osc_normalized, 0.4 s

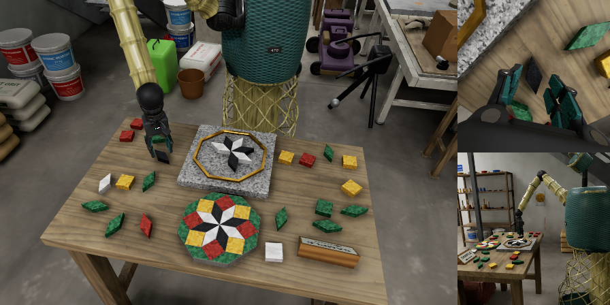R 588 -477 59, -1 -1 -100, 33 -94 0, 53. Base. Camera 1458 -282 852, -72 5 -69, 6 100 1

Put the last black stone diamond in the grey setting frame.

[-0.004, 0.000, -0.125, 0.000, 0.000, 0.000, 0.05, 0.000, 0.000, 0.000]
